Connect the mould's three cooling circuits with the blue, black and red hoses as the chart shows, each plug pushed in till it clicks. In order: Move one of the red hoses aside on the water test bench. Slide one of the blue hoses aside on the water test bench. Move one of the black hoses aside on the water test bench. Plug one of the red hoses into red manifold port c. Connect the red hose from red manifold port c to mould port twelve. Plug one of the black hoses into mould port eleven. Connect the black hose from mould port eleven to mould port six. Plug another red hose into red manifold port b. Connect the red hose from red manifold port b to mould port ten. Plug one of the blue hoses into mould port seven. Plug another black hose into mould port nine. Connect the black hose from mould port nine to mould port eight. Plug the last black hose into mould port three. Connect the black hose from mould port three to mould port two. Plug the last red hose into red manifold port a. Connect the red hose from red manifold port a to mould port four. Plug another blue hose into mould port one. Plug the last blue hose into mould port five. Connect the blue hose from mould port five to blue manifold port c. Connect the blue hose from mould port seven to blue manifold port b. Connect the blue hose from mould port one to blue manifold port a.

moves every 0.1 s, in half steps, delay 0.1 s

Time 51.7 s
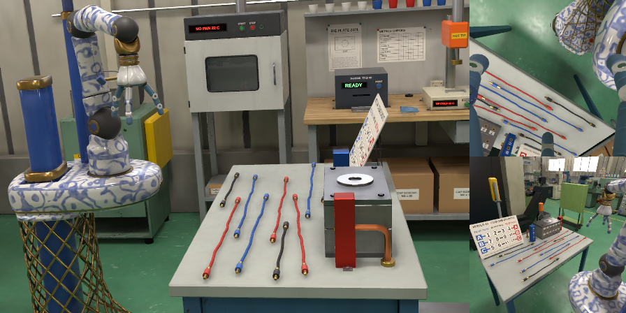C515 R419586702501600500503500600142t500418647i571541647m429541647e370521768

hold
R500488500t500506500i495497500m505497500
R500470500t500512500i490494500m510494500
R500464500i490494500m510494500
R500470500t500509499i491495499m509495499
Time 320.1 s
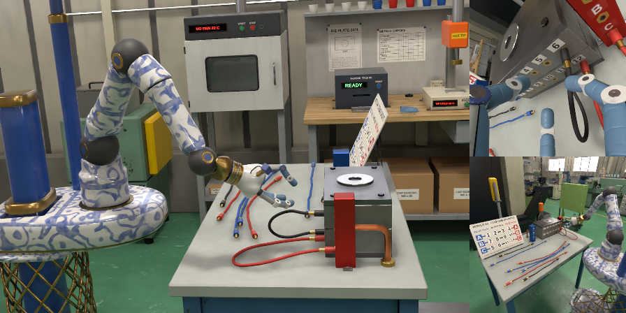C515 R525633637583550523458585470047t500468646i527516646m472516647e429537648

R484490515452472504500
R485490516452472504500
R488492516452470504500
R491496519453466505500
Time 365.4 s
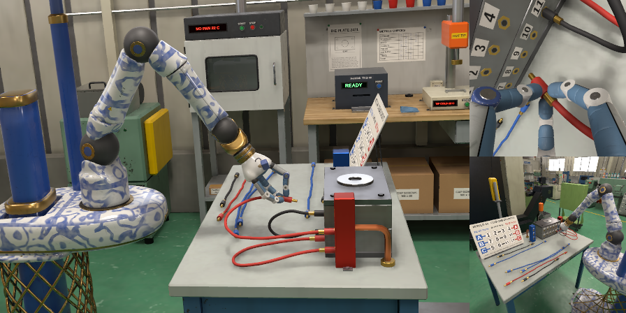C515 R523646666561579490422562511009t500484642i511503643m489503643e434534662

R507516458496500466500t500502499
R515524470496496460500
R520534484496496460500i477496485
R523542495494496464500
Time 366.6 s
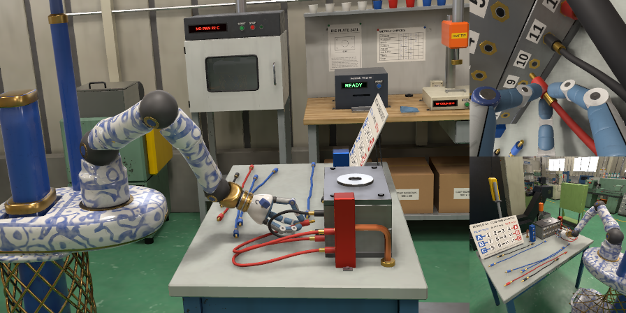C515 R534663657590542488458591505009t500484642i511503643m489503643e447571628

Ri476496485
R501498499t500501500
R504498499501502504500
R507498499501502507500
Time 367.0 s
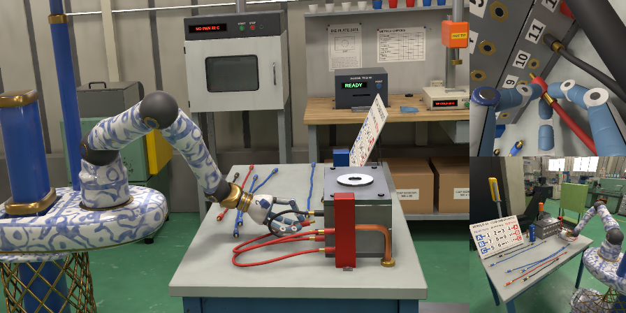C515 R534663657589543488457590506010t500483642i511503643m489503643e447570628

R509500498501502510500
R512500495502502514500
R514498495502502517500
R514496495502504517500
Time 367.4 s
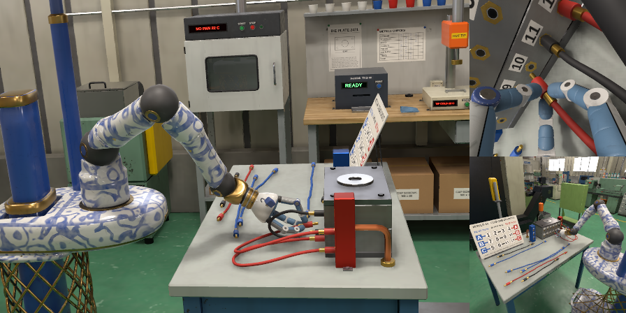C515 R537664656585552487449586508010t500483642i511503643m489503643e448566632

R513498496501504516500
R510498496501502513500
R507498499
R506498497501502504500
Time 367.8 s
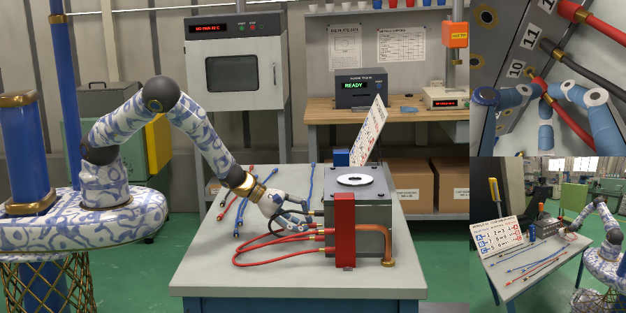C515 R539663656580559486442581510010t500483642i511503643m489503643e448562636

R507498499
R510498499500500503500
R511500498m524496485
R511500498
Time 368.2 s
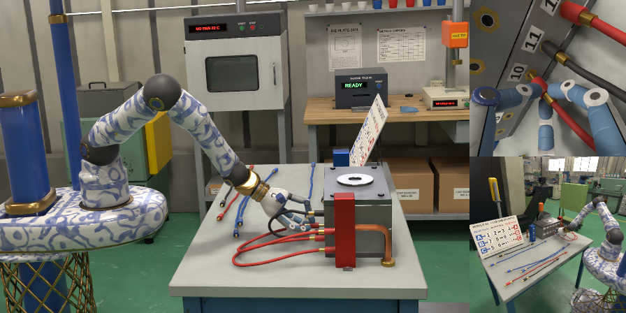C515 R541663656578561486440580510010t500483642i511503643m489503643e449562637

R511498498i476497484m523496485
R511498498i476497485m522496486
Ri477497486
hold
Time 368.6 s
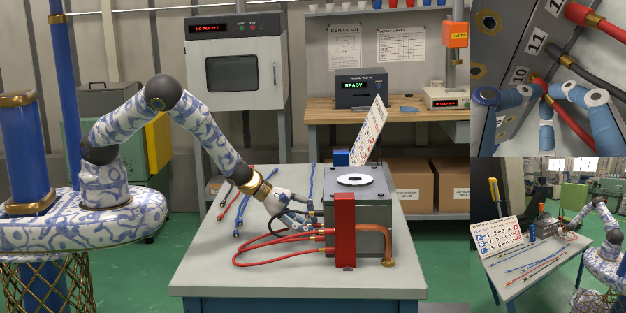C515 R542663656578561486440579510009t500485642i510504643m489505643e450562638

Rt500499501m523496487
hold
Rt500502500i474494482m527493482
R506498497t500503498i473493481m527492481
R507498499
R510500499i474494482m525493483
